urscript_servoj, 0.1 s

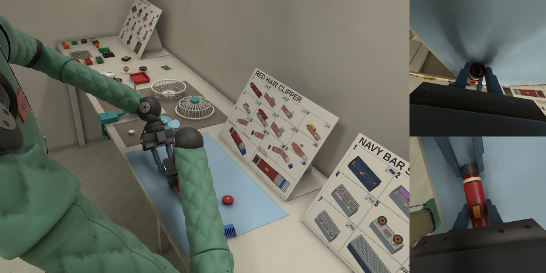R joints 35 20 -67 114 -132 84 -17, 531 150 22, -1 37 -93, 100 4 0, 37. L joints 22 66 -54 121 -88 45 123, 527 233 22, 3 -71 -71, 100 5 0, 35. Torso joints 758. Camera 189 -717 785, 38 75 -54, 90 -43 3
servoj([0.6124, 0.3531, -1.1722, 1.9834, -2.3118, 1.4738, -0.2910]) # right
rq_move(170) # right
servoj([0.3765, 1.1581, -0.9471, 2.1035, -1.5443, 0.7891, 2.1553]) # left
rq_move(175) # left
set_torso([0.758])

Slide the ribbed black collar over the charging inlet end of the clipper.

servoj([0.6126, 0.3525, -1.1720, 1.9832, -2.3126, 1.4744, -0.2893]) # right
rq_move(195) # right
servoj([0.3818, 1.1464, -0.9508, 2.1040, -1.5586, 0.7939, 2.1706]) # left
rq_move(196) # left
